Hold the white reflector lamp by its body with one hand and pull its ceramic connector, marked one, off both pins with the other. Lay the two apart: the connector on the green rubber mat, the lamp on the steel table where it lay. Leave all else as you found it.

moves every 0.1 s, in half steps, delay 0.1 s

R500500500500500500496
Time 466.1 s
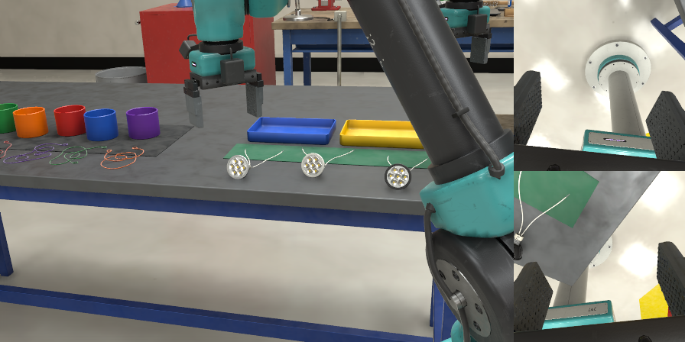C521 R602561553500600500589500546094 L486565487500600500588500547094

R494502501499494502500 L503502502501502498500
R487504500499486502496 L510506507503508500497
R476508502498474503500 L518510516506514499500
R463514502495460506496 L526516522508520496500
R449520504494452508500 L536522529511526496500
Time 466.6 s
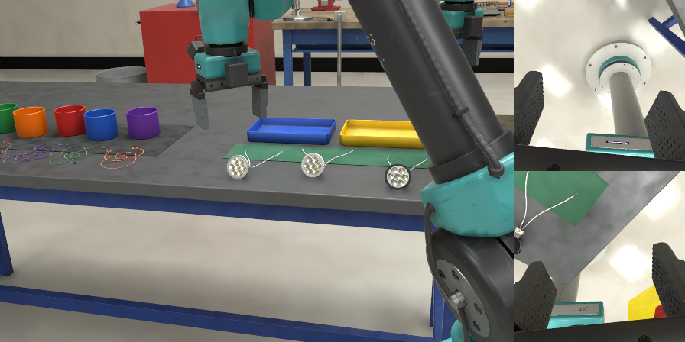C521 R598562554498600498581503559082 L489566489501600503592497540091

R441522505496448509497 L542524534511528496496
R438524506496448509500 L542526537512526497500
R436526505497446510496 L544530538512528497500
R436526502499446512500 L547530538512528497500
R438526503499448512496 L544528538513526500497
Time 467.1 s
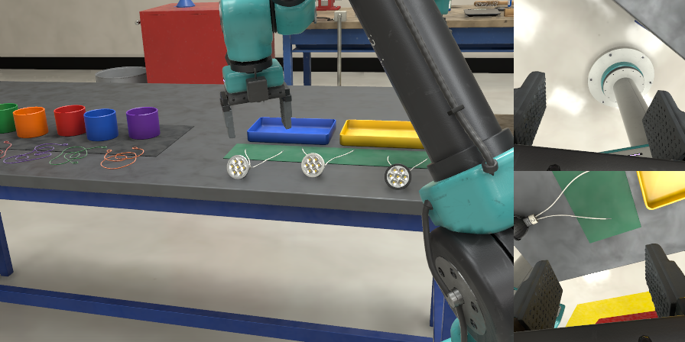C521 R582569555492599491542511590075 L500574499507599513599492514087

R438528503498448513500 L543528540513528500500
R437530500498448513496 L544528538514528498500
R438530499500448513500 L542530537516526499500
R440532497501448516496 L541530539514526501496
R441534495502448517500 L541532539513526502500
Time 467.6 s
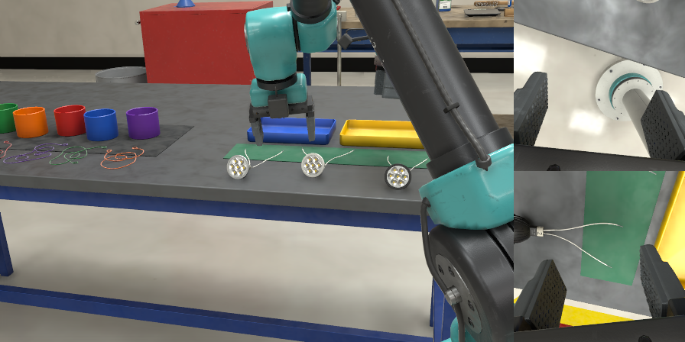C521 R563578555485598484487514598063 L513583511512596524598492485080

R442534494502448517496 L541532539514526501500
R449534491502450517500 L536530535516526502500
R454534491504450518497 L532530534515526504497
R464530488504452518500 L527524528515524504500
R472526487504458515496 L522522524513522502500
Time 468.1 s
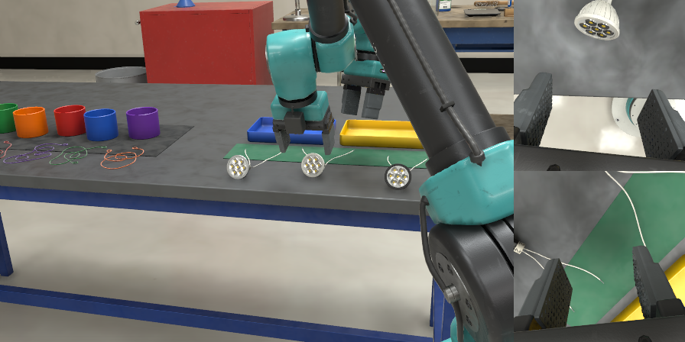C521 R550586553479595479444507583056 L522590520516593533593498462077

R483520490503468512500 L515514516510516503500
R489514494503478510500 L512510511506512502500
R494508495501488506500 L507506508504506501500
R497504498 L500502503503502500497
L500500500500500500497
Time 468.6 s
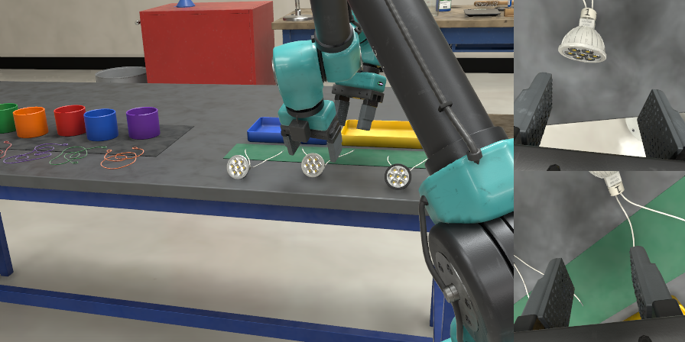C521 R547590551476594475427499568052 L525593524518591537587503452077

R500500500500500500500 L500500500500500500497
hold
hold
L500500503
L499510514
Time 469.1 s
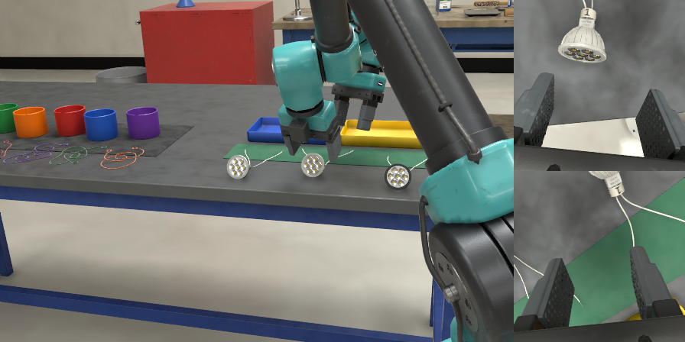C521 R547590551476594475427499568052 L525593524518591538587503451074

L497522530500500500497
L498532539
L500536540500500500497
L500536533
L503532522
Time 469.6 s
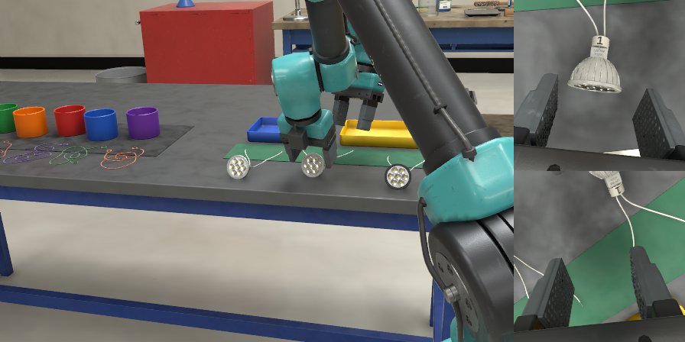C521 R547590551476594475427499568052 L525602533518591537587502451068

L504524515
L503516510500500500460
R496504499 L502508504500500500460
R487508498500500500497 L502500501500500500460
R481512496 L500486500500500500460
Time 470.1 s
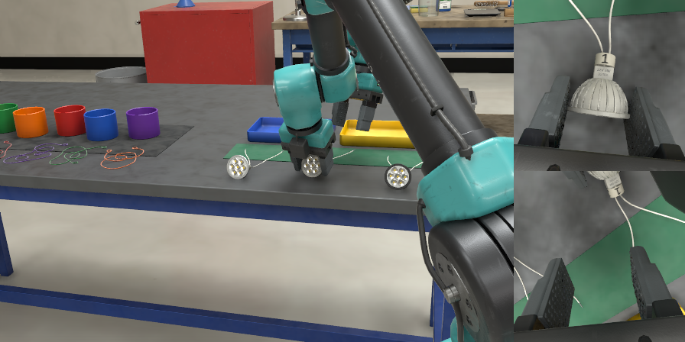C521 R546591550476594475427500568052 L525606536518591537587502451049

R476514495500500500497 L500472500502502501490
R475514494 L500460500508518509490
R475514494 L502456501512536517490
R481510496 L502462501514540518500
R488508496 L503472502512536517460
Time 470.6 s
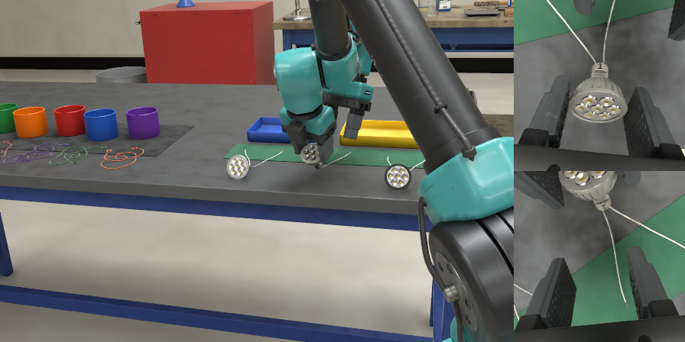C521 R539595549476594475427500568048 L526597536518590540577513437050

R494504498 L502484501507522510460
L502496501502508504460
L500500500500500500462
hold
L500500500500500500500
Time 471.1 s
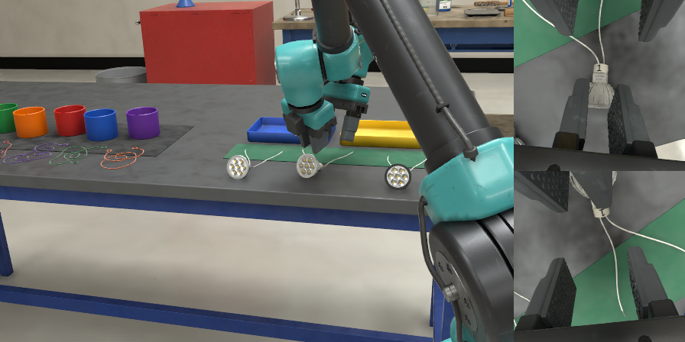C521 R538595549476594475427500568048 L526594536517589542567520428012

L500502500
R500500500 L500500500500500500540
L500500500500500500540
L500498500500500500540
L500500500500500500540
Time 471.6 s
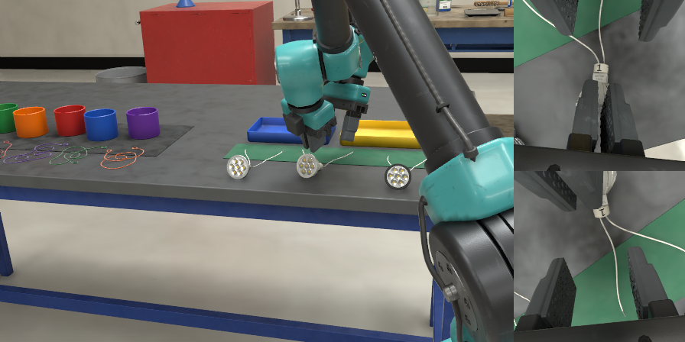C521 R538595549476594475427500568048 L526594536517589542567521428017

L500500500500500500540
L500500500500500500540
L500500500500500500540
hold
hold
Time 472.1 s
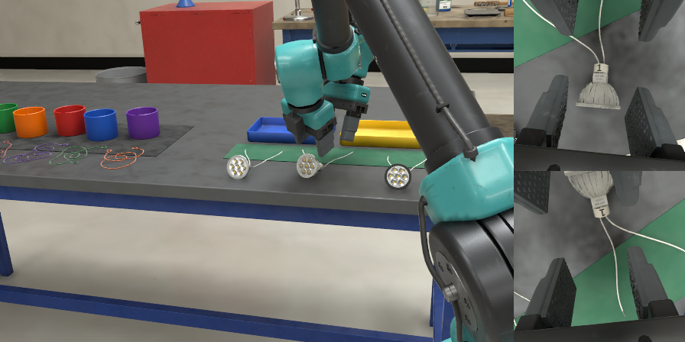C521 R538595549476594475427500568048 L526594536517589542566521428057

hold
hold
hold
hold
R500504500498498499500 L494510495495496496500
R499508502497496498500 L486520489492492491496
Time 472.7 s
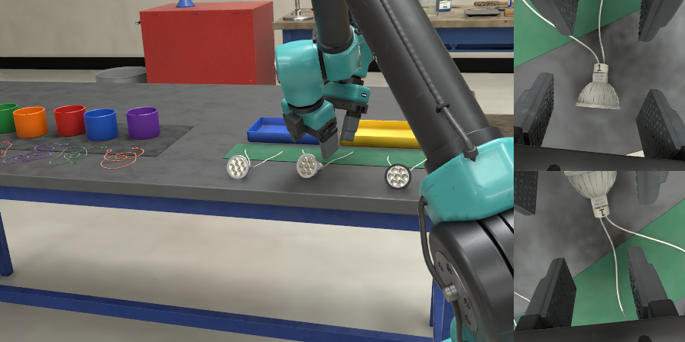C521 R538595549477594475426500568048 L525595536518590541568519429075

R498512503497496498500 L483530490490490490500
R498512506495494496500 L486536492492490491497
R499516504492492497500 L492536497492492494500
R498516503494494498500 L498532503494494495500
R498512503497496498500 L501522506
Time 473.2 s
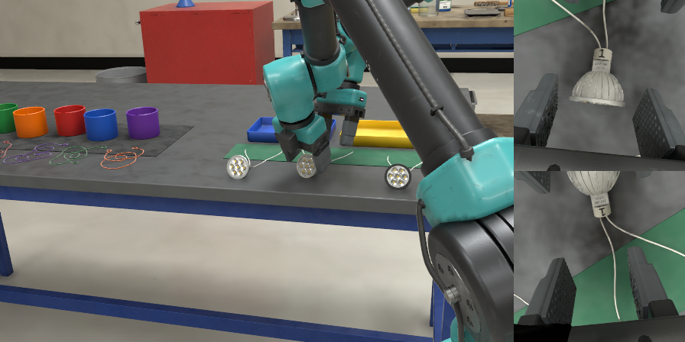C521 R538599550481593469423505563048 L523604534522591535574508433068

R499508502497496498500 L500514503
L502508501
R500500500 L500502500500500500497
hold
L500500500500500500460
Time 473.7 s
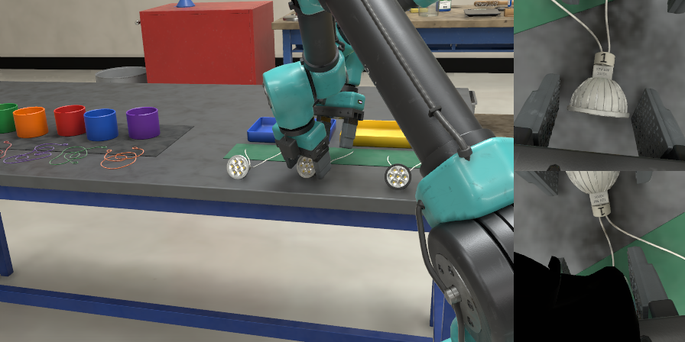C521 R538600550482593467422507562048 L523605535522591535574508434065

L500500500500500500460
L500500500500500500460
L500500500500500500490
L500500500500500500490
L500500500500500500490
L502492501500500503500
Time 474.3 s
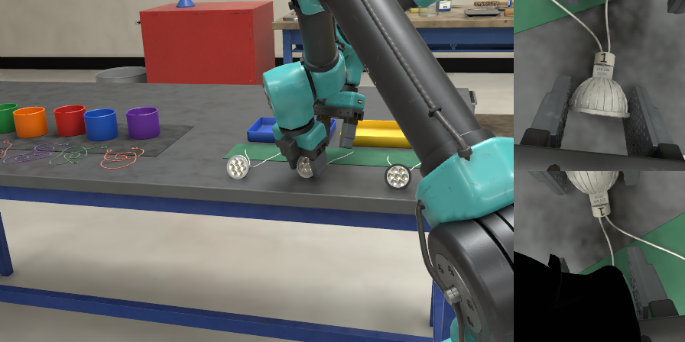C521 R538600550482593467422507562048 L523605535522591535574508434049

L503476502502502507500
L509466504504504508500
L518468509504504508500
L520478510502502507500
L511492506
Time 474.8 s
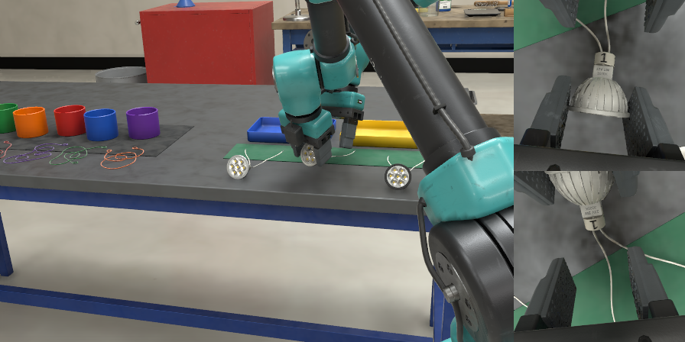C521 R538600550482593467422507562048 L526599536516592537572514432049

hold
L500500500
hold
R497502498500500500494
R493508490
R488514483500500500491
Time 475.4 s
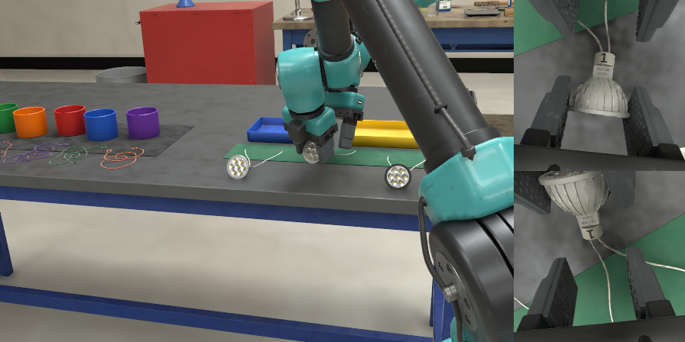C521 R537601549482593467422507562042 L526599536516592537572514432049

R486514482
R489514484499500502495
R493510490
R496506495
R498502496
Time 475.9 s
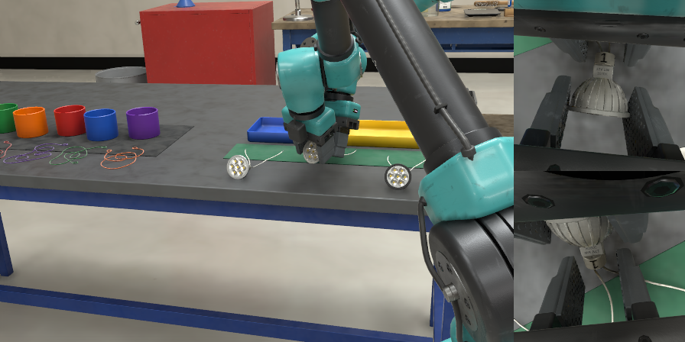C521 R534604545482592467422507562032 L526599536516592537572514432049

hold
hold
R500500500500500500468
hold
hold
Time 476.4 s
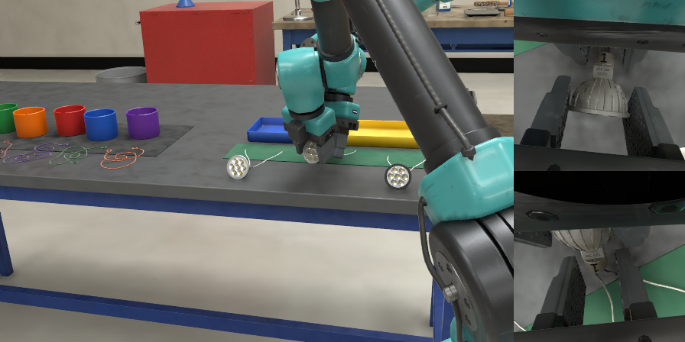C521 R534604545482592467422507562026 L526599536516592537572514432049

hold
hold
hold
R500502503
R502502504
R505504506
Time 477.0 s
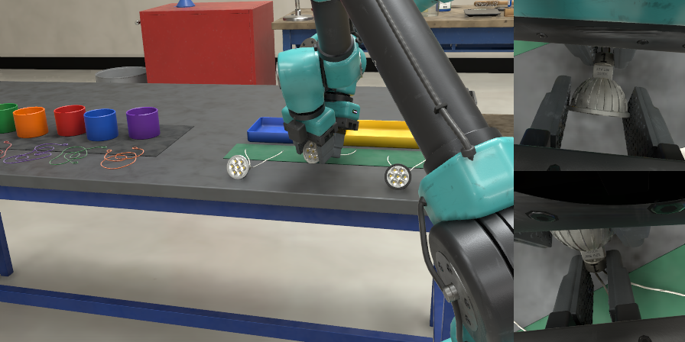C521 R534604545482592466422507562016 L526599537516592537572515432049

R507504508
R509506512
R512508514 L498496496500500500500
R516508519501500498500
R516506519
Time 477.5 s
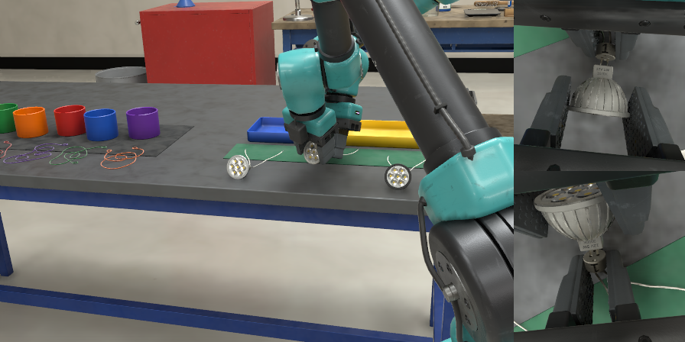C521 R537606548482592466422507562016 L526598536516591537572515432049

R511504516
hold
hold
hold
hold
R508498509505500496500 L499504502497496500500
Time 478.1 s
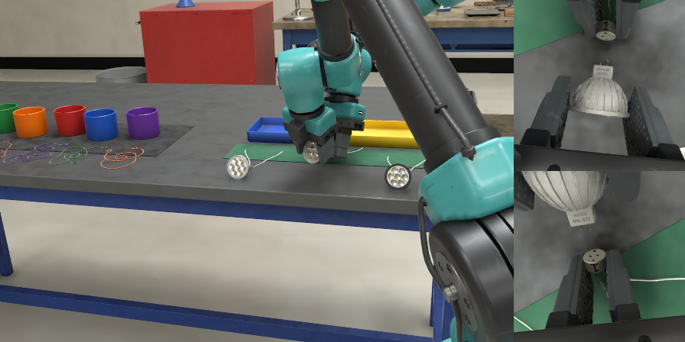C521 R538606550482593467422507562016 L526598536516591537572515432049

R517496518512500494500 L497508500493492502500
R527494530519500492500 L498512499490488503500
R534492538522502487500 L500514497488484503500
R539492542524502485500 L498516499485484504500
R537494543525500486500 L498514499486484505500
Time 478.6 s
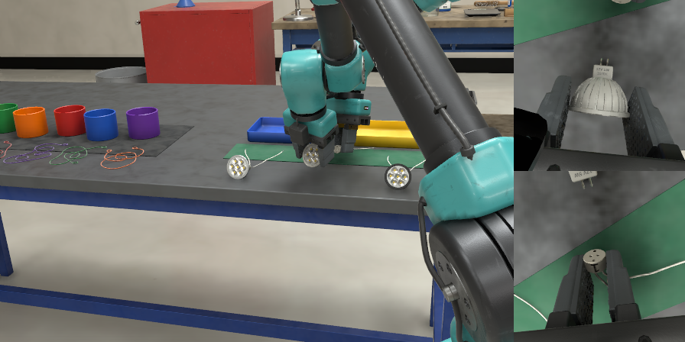C521 R545605557490598481423504563016 L526601536511595530579510439049

R534504538524500488500 L498514499488484503500
R529508532521500488500 L498514499490486503500
R519516522516500492500 L498512499493492502500
R512520514511500496500 L498508499496494502500
R506520505 L500506500497496500500
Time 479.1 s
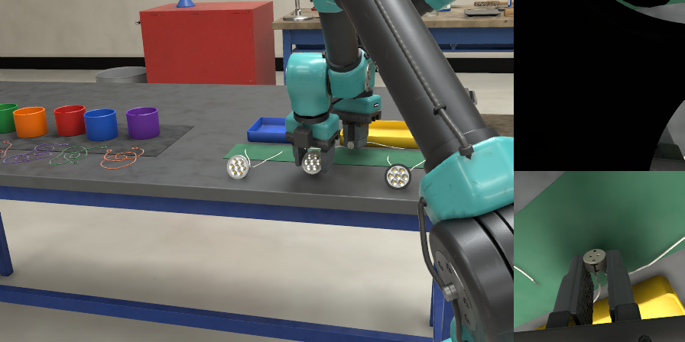C521 R552606566499600498423500564016 L526605536506597523585507447049

R503514502 L500504500
hold
hold
hold
R500500500500500500516 L500500500500500500518
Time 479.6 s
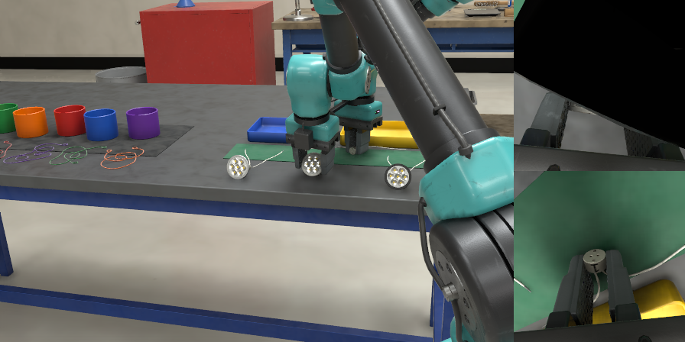C521 R553609566500600500423500564016 L525606536505598521586507449049

hold
hold
hold
hold
hold
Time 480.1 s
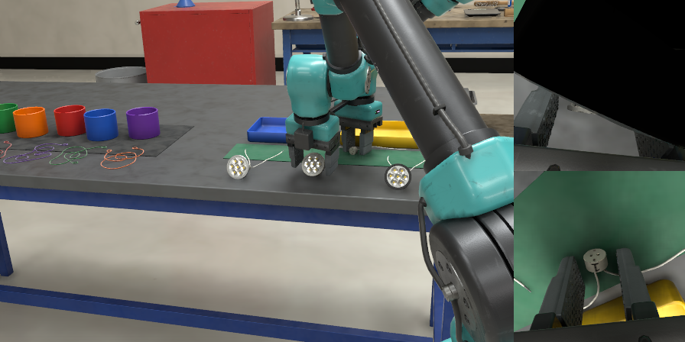C521 R553609566500600500423500564032 L525606536505598521586507449067

R500490500 L500488497
R500474500 L499468492
R498454499500500500509 L499444482500500500503
R498436499 L500424473
R498426499500500500529 L503416462500500500507
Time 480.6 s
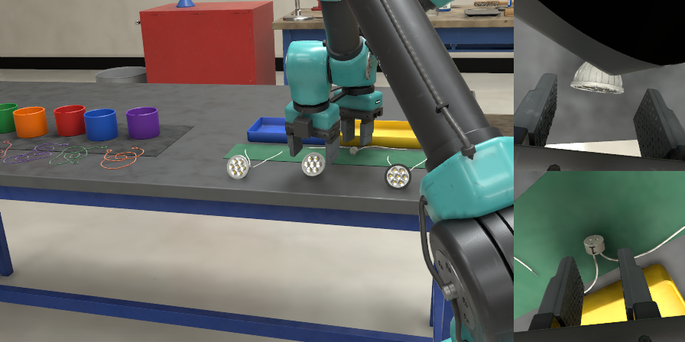C521 R553600566500600500423500564041 L525594532505598522586507449070

R499424502 L508420453
R499434502500500500535 L509432452500500500508
R499452502 L510454460
R497472500 L505474474
R497488500 L501490488
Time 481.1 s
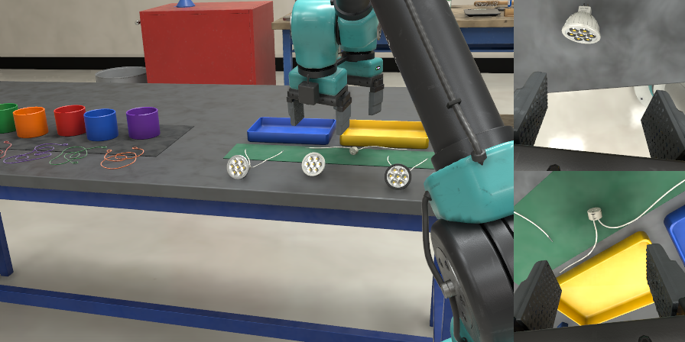C521 R552585567500600500423500564085 L527579521505597522586507449085

R500498500
hold
hold
hold
hold
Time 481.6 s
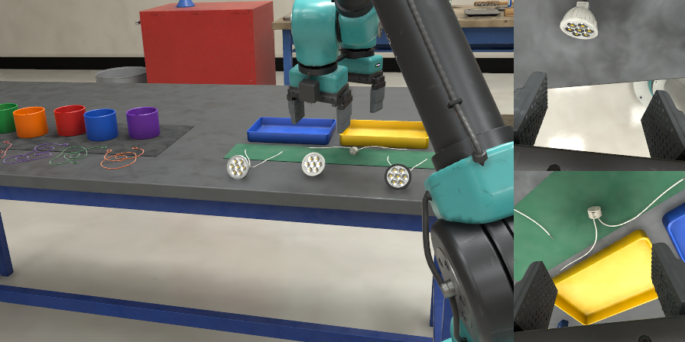C521 R552584567500600500423500564085 L527578521505597522586507449085

hold
hold
hold
hold
hold
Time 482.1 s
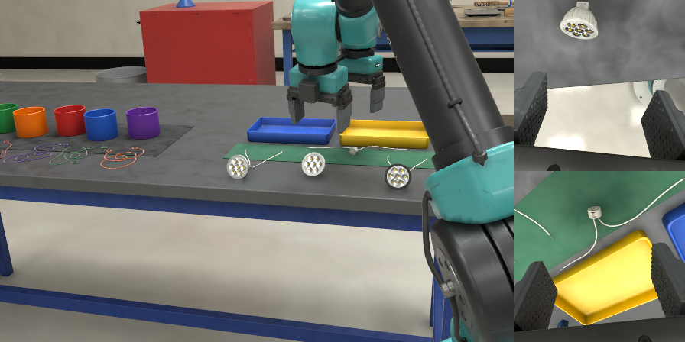C521 R552584567500600500423500564085 L527578521505597522586507449085

done
